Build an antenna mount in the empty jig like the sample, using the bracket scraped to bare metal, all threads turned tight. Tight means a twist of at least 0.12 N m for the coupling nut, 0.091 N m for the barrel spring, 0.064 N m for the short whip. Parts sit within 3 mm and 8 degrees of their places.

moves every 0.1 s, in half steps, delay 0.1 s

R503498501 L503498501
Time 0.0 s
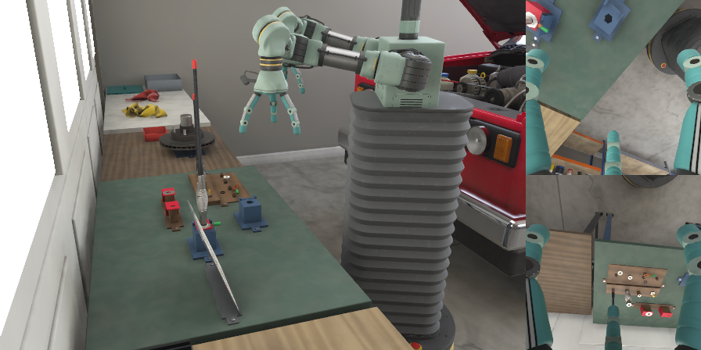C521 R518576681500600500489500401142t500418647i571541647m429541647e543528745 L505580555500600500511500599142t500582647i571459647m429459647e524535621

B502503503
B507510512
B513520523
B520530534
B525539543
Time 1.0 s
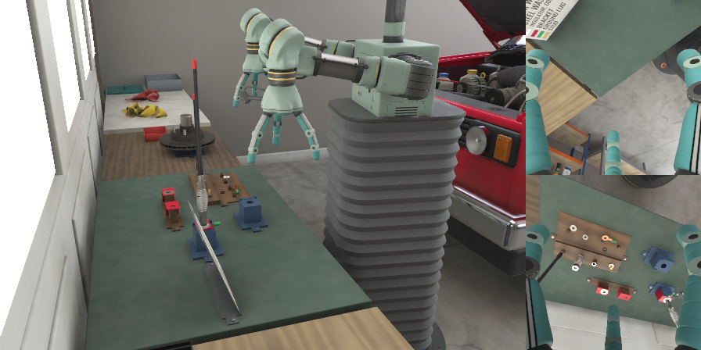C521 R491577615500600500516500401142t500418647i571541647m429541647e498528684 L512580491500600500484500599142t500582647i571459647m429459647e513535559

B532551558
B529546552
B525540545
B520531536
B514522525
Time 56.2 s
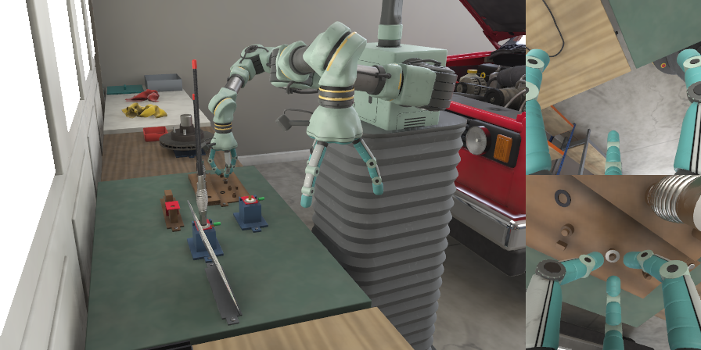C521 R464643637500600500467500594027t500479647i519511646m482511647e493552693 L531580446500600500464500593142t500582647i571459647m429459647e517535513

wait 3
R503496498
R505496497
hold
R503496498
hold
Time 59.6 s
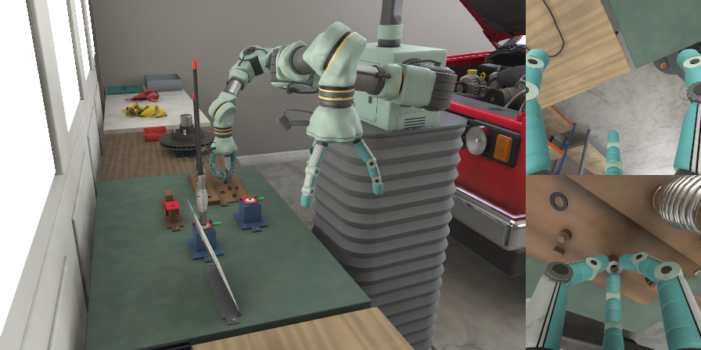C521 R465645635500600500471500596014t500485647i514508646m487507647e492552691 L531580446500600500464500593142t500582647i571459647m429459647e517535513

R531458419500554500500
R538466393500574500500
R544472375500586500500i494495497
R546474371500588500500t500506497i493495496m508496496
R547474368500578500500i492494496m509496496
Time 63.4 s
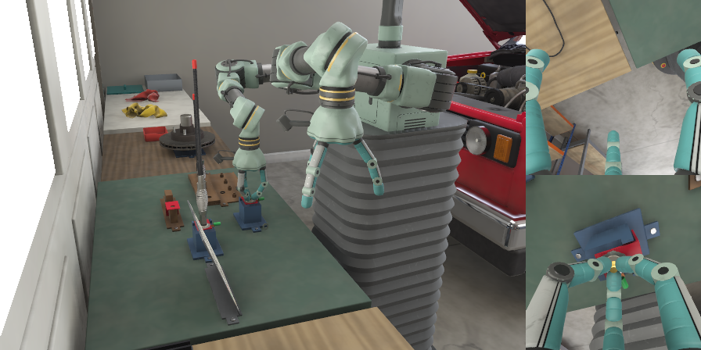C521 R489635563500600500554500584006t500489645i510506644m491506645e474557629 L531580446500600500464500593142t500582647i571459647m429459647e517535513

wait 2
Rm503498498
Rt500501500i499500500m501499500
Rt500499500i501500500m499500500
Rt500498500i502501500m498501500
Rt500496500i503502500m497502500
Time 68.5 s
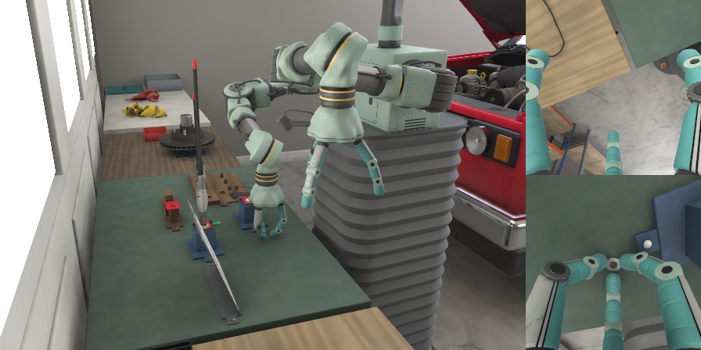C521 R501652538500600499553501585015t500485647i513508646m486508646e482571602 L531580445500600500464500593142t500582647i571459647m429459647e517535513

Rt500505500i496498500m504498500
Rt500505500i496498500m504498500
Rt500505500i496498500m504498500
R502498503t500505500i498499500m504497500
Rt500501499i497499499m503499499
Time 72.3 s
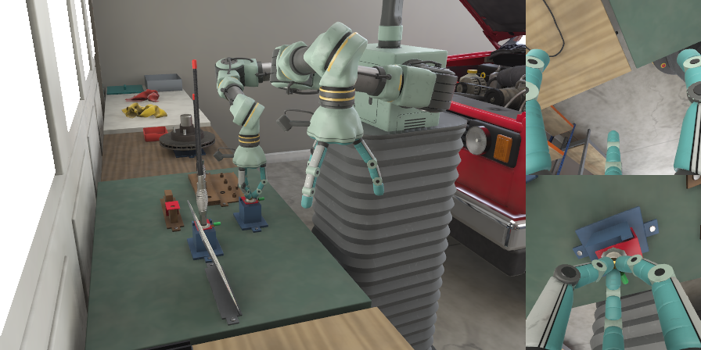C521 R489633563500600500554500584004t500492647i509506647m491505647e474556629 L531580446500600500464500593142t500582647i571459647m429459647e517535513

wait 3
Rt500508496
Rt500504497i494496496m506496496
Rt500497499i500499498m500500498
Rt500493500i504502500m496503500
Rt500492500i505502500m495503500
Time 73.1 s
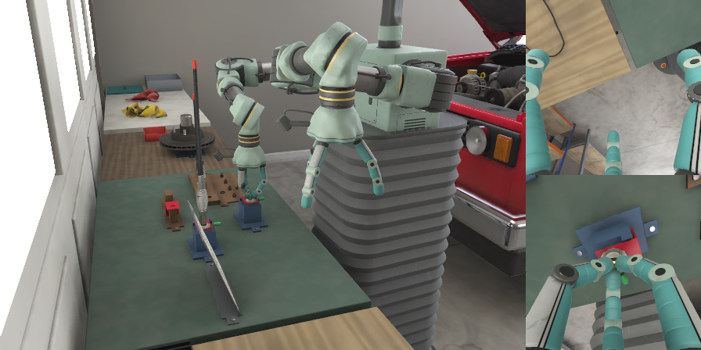C521 R489633563500600500554500584006t500489646i510506646m490505646e474556629 L531580446500600500464500593142t500582647i571459647m429459647e517535513

Ri504503501m495503501
Rt500498500i502501500
Rm499500500
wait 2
R504494502
R504488502
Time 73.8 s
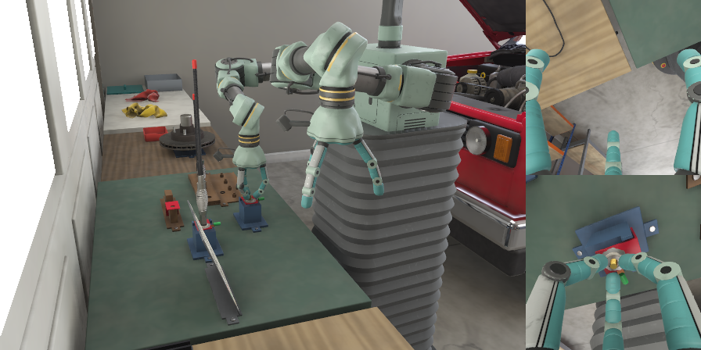C521 R489633563500600500554500584016t500484646i514508646m486508646e474556629 L531580446500600500464500593142t500582647i571459647m429459647e517535513

R501482502
R501486502
hold
hold
R501494502
R500486504
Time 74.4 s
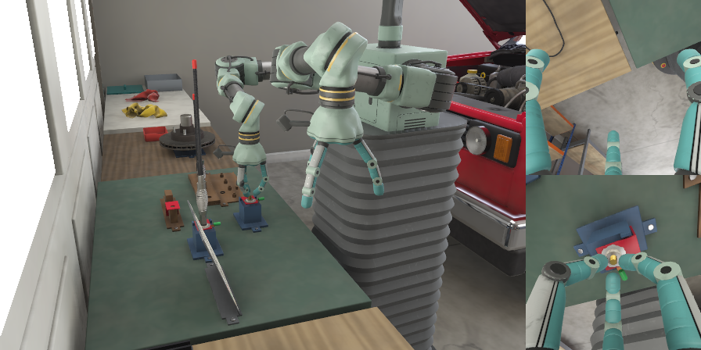C521 R489631563500600500554500584016t500484646i514508646m486508646e474554629 L531580446500600500464500593142t500582647i571459647m429459647e517535513

R498476511501500502500
R489482531501498502500
R477494553
R461514584500496500500
R450526608500494500500
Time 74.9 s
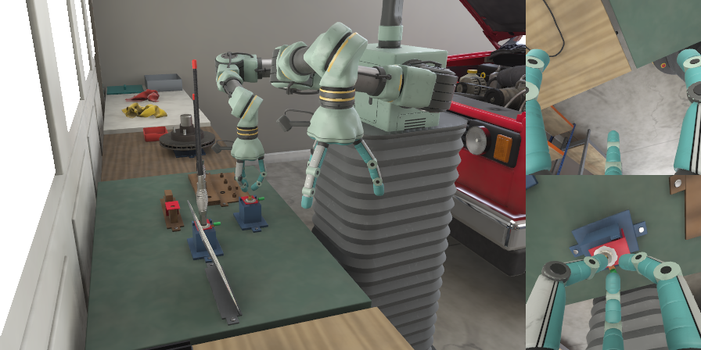C521 R487628567499600500553500585016t500484646i514508646m486508646e473552634 L531580445500600500464500593142t500582647i571459647m429459647e517535513

R444536621500492500500
R443538624500490500500
R441538623500492500500
R442538622500492500500
R448536611500494500500
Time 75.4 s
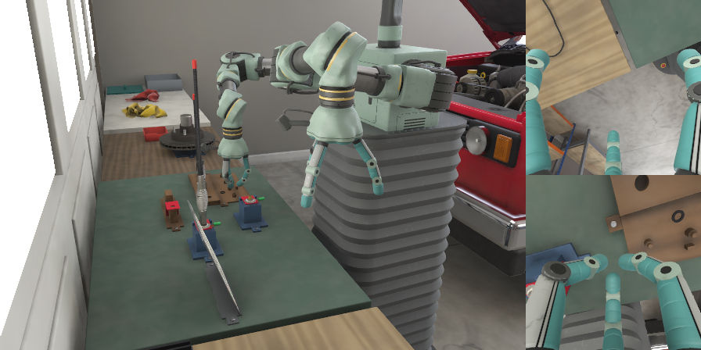C521 R474636594500600500548500588016t500484646i514508646m486508646e477554660 L531580446500600500464500593142t500582647i571459647m429459647e517535513

R456532599500494500500
R468528570501496502500
R482524542501496502500
R494514516
R499504506
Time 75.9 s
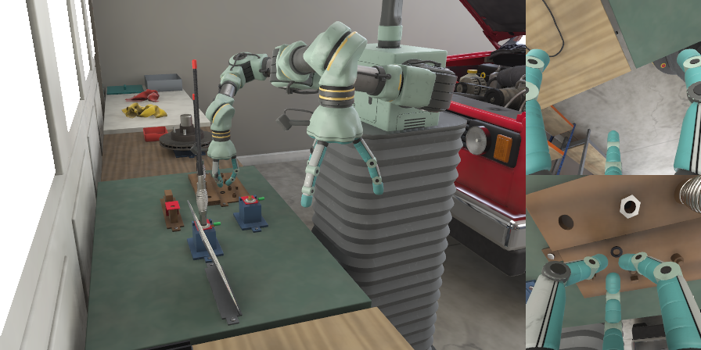C521 R464645615500600500544500590016t500484646i514508646m486508646e483557676 L531580446500600500464500593142t500582647i571459647m429459647e517535513

hold
hold
hold
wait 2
R502496496
hold
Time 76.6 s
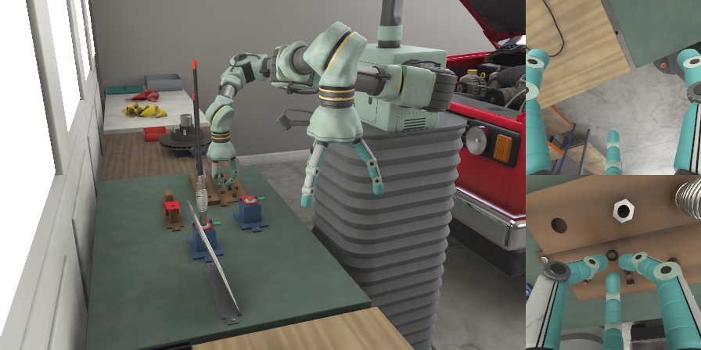C521 R464645615500600500543500590016t500484646i514508646m486508646e483557676 L531580446500600500464500593142t500582647i571459647m429459647e517536513

R502496496
hold
hold
hold
R503508501
R503520501499500498500
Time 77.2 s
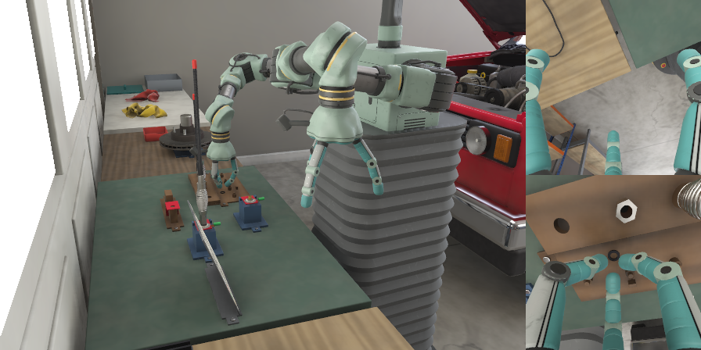C521 R464645614500600500543500590016t500484646i514508646m486508646e483557676 L531580446500600500464500593142t500582647i571459647m429459647e517535513

R503528501
R504526500
R504516500
R503506501
hold
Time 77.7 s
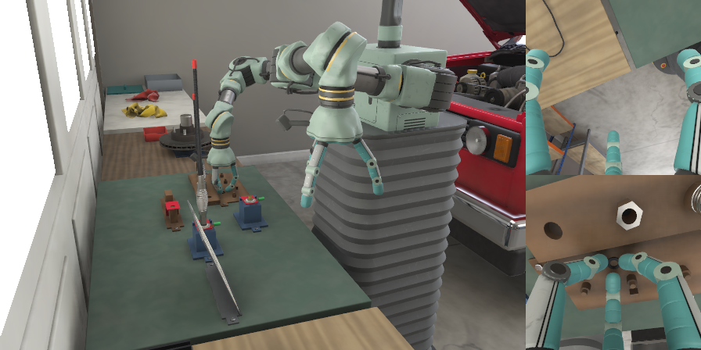C521 R464651615500600500544500590016t500484646i514508646m486508646e483561675 L531580446500600500464500593142t500582647i571459647m429459647e517536513

hold
hold
Rt500504500i497498500m504499500
Ri496498500m504498500
Rt500504500m504498500
R503500501t500504500i496498500m504498500
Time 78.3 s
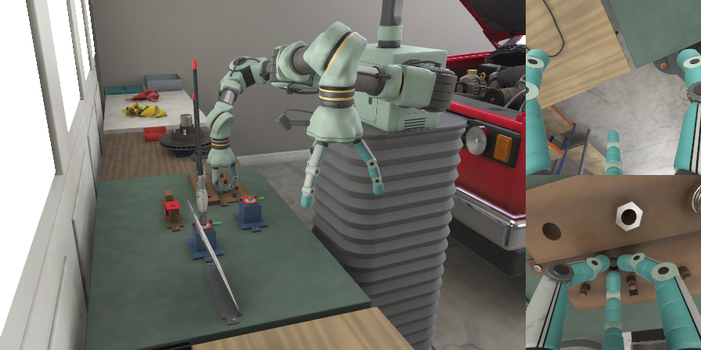C521 R464651615500600500543500590009t500488646i511506646m489506646e483561675 L531580446500600500464500593142t500582647i571459647m429459647e517536513

Rt500504500i496498500m504498500
Rt500504500i496498500m504498500
Rt500505500i496498500m505497500
R502500499t500504500i495497500m505497500
R502500499t500501499i497498498m503498498
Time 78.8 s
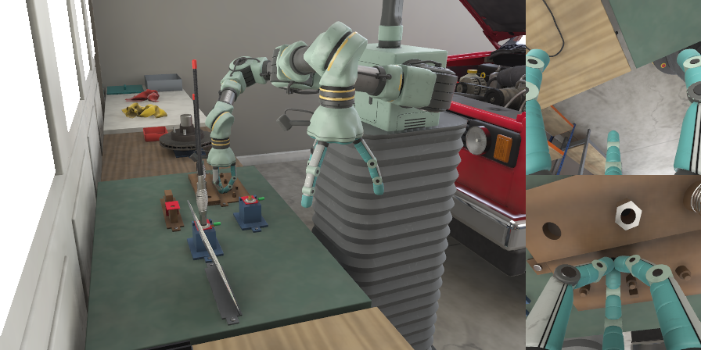C521 R464650615500600500544500590001t500492647i508505648m492505648e483560675 L531580446500600500464500593142t500582647i571459647m429459647e517536513

R502500499t500504497i493496495m507496495
Rt500508495i489494492m511494492
hold
R504498500
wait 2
R505486497
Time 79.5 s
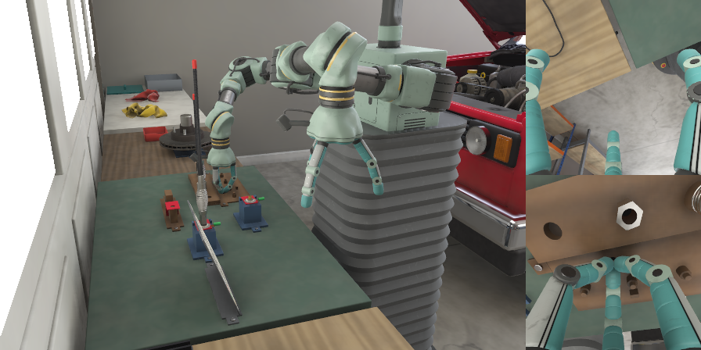C521 R464651614500600500543500590002t500492647i508505647m492504647e483561675 L531580446500600500464500593142t500582647i571459647m429459647e517536513

R508474490501502502500
R517462468501506502500
R530456443501508502500
R544452416500510500500
R553450400500512500500
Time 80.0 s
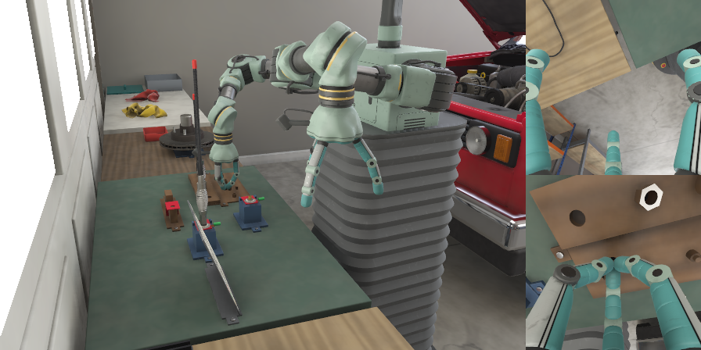C521 R469643606500600500548500588002t500492647i508505647m492504647e480558670 L531580446500600500464500593142t500582647i571459647m429459647e517535513

R556448391500512500500
R556448391502512499500
R556448391
R556450391500504500500
R555452396
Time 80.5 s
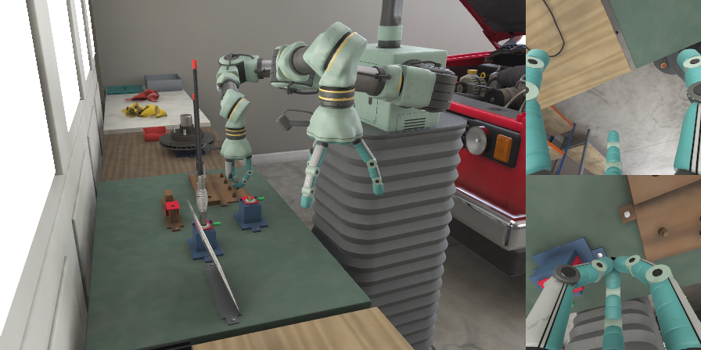C521 R480633583500600501554499584002t500492647i508505647m492504647e475555652 L531580446500600500464500593142t500582647i571459647m429459647e517536513

R550458404
R542474424
R530492446
R517512470
R507524489
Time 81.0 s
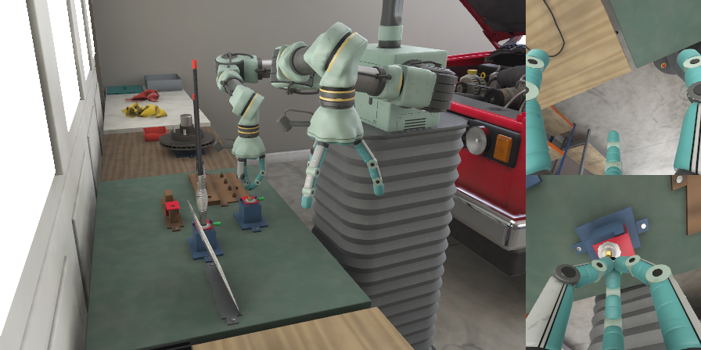C521 R489627563500600501554499584002t500492647i508505647m492504647e474553630 L531580445500600500464500593142t500582647i571459647m429459647e517536513

R503520501
hold
R502500503
hold
hold
hold
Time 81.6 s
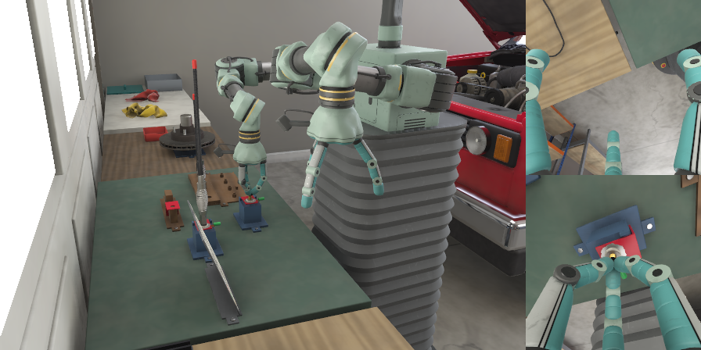C521 R489630563500600500554500584002t500492647i508505647m492504647e474555629 L531580446500600500464500593142t500582647i571459647m429459647e517535513

hold
R502498503
hold
R502498503
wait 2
R501500502
R501504502
R501506502
R501508502499500498500
R501508502
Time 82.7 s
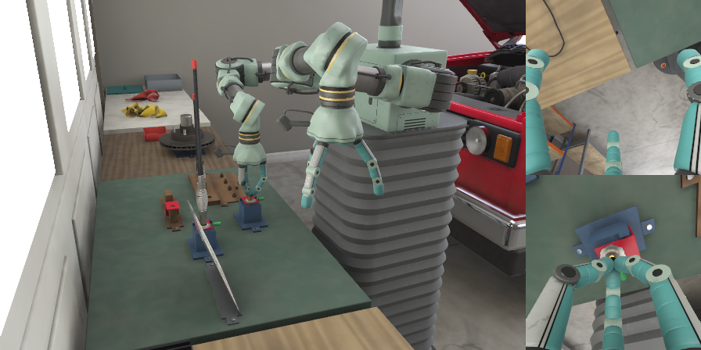C521 R489631563500600500554500584002t500492647i508505647m492504647e474556630 L531580446500600500464500593142t500582647i571459647m429459647e517535513

R501508502
R501504502
R501502502
hold
hold
Rt500506496i491495494m510495494
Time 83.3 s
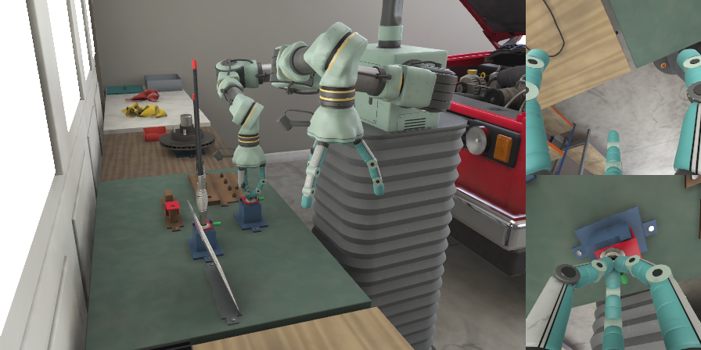C521 R489633563501600500554500584002t500492647i508505647m492504647e474557630 L531580446500600500464500593142t500582647i571459647m429459647e517535513

Rt500501498i497498497m504498497
Rt500494500i503502499m497502499
Rt500493501i506503500m494504500
Rt500492501i507504501m493504500
Ri504503501m495503501
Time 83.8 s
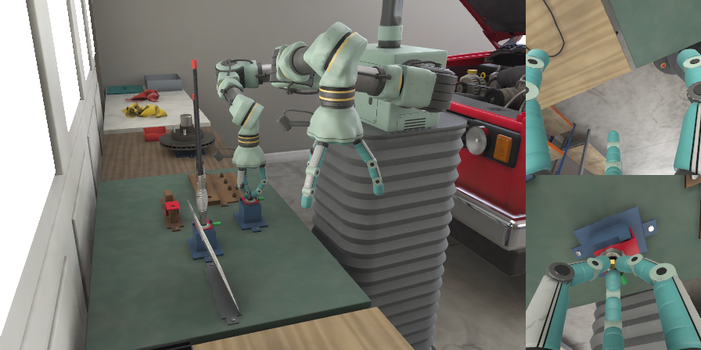C521 R489633563501600500554500584010t500486647i511506646m489506646e474557630 L531580446500600500464500593142t500582647i571459647m429459647e517536513

Rt500499500m498501500
hold
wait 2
R503492501
R503486501499500503500
R503484501
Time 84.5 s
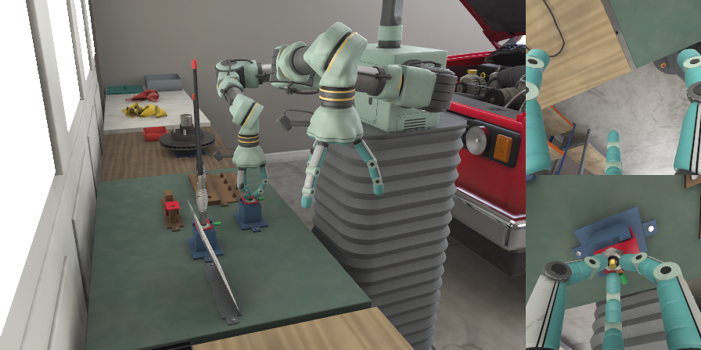C521 R489633563501600500554500584016t500484647i514508647m486508646e474557630 L531580446500600500464500593142t500582647i571459647m429459647e517535513

hold
hold
hold
R490494518500492500500t500496500i504502500m497502500
R476492534502482499500t500494500i505503500m495503500
R454494565502466499500
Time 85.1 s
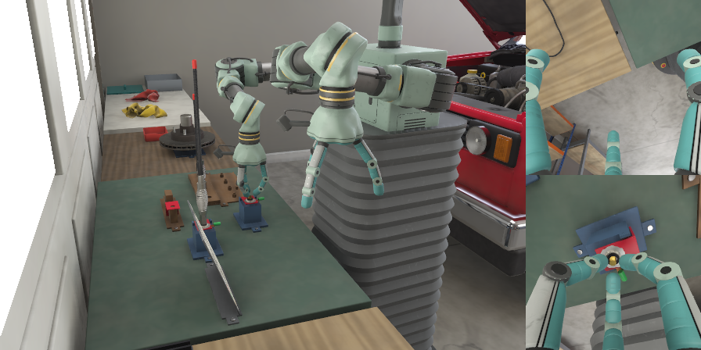C521 R488631565499600500552500586019t500482647i515509647m485509646e473555632 L531580445500600500464500593142t500582647i571459647m429459647e517535513

R435500588500452500500
R418502609500444500500
R413504617500444500500i501500500
R410502619500454500500
R412504620500468500500
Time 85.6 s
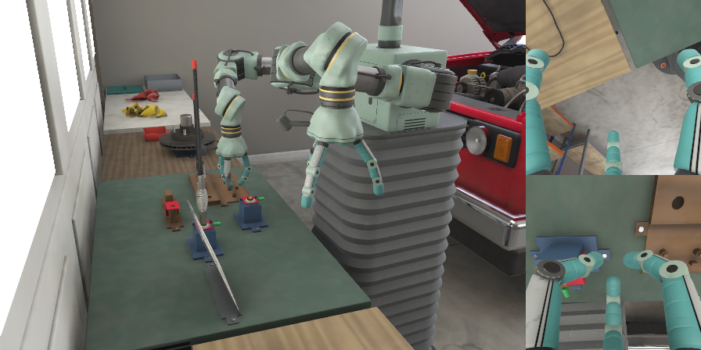C521 R471632586500600500516500599028t500478647i519511647m481511646e475550655 L531580446500600500464500593142t500582647i571459647m429459647e517535513

R411504618
R414506614
R426510597
R444516576
R468526546
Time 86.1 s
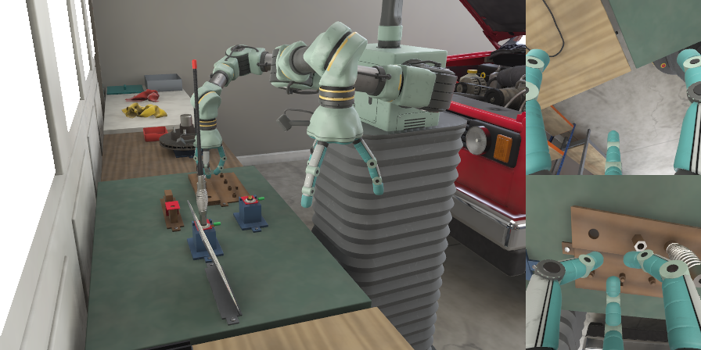C521 R451634612500600500506500600028t500478647i519511647m481511646e481550672 L531580446500600500464500593142t500582647i571459647m429459647e517535513

R485532521
R499522506
R502508499
hold
hold
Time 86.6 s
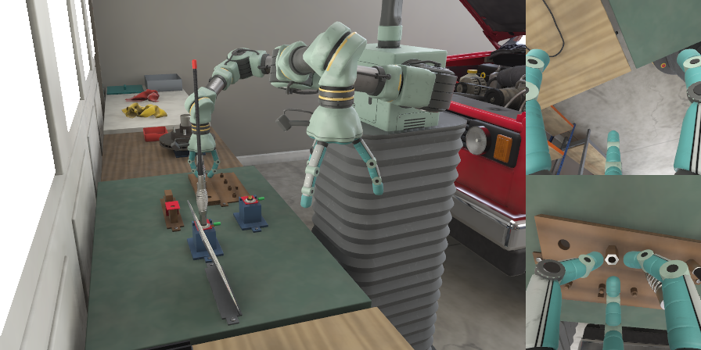C521 R448639616500600500506500600028t500478647i519511647m481511646e481553673 L531580446500600500464500593142t500582647i571459647m429459647e517535513

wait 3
R503496498
hold
R503496498
hold
hold
R504510500500498500500
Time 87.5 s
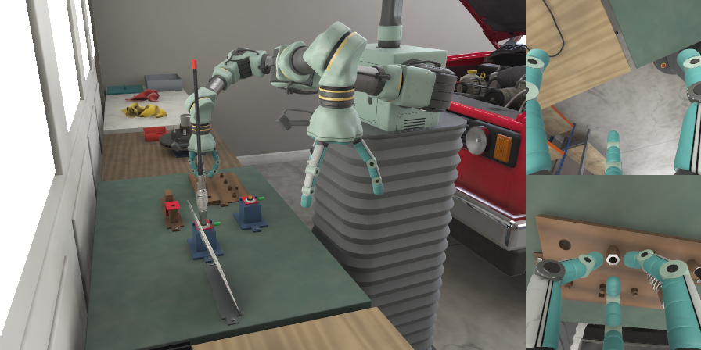C521 R448639616500600500506500600028t500478647i519511647m481511646e481553673 L531580446500600500464500593142t500582647i571459647m429459647e517535513

R504522500
R504530500
R502526499498500501500
R502516499
hold
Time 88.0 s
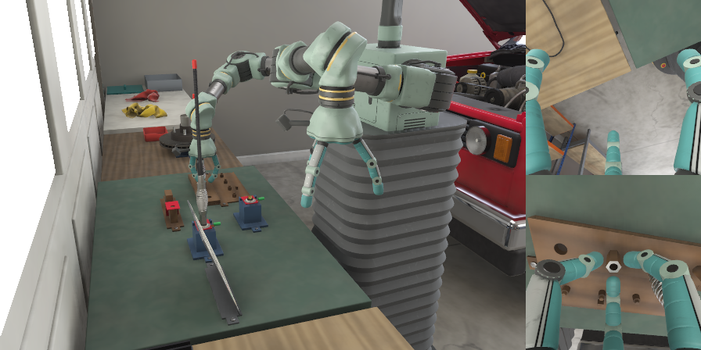C521 R448644616500600500505500600028t500478647i519511647m481511646e481556672 L531580446500600500464500593142t500582647i571459647m429459647e517536513

hold
hold
R504498500t500505500i496497500m504498500
hold
Rt500505500i495497500m504498500
Rt500505500i495498500m504498500
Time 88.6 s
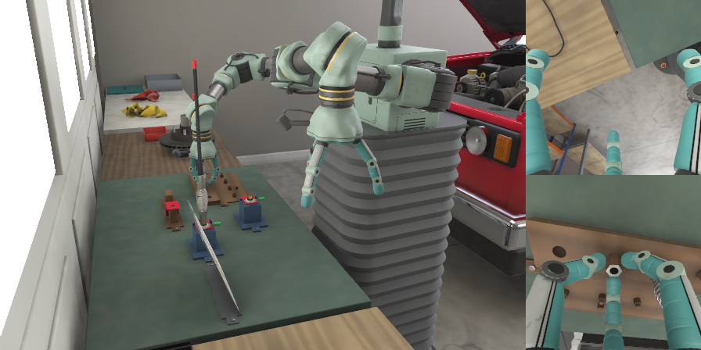C521 R448645616500600500505500600019t500483647i516509647m484509646e481556672 L531580446500600500464500593142t500582647i571459647m429459647e517535513

Rt500505500i495498500m504498500
Rt500505500i495497500m504498500
Rt500501500i499499500m504497500
Rt500503498i496497497m503498498
Rt500506497i492495495m507496496
Rt500510495i488493493m511494493
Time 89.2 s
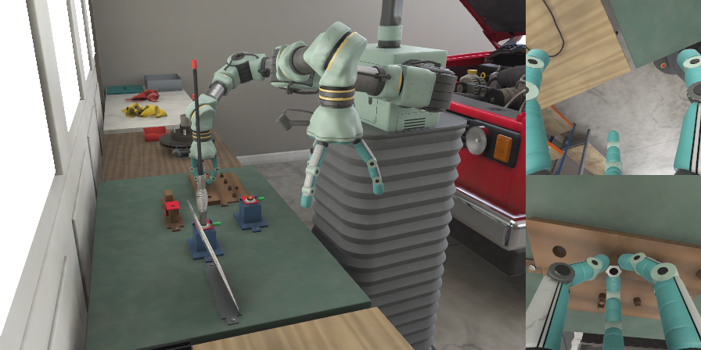C521 R448645616500600500505500600013t500486647i513507647m487507647e481556672 L531580446500600500464500593142t500582647i571459647m429459647e517535513

hold
hold
R507486496500496500500
R512474490502486499500
R525468472502466499500e491474478 Le500500500
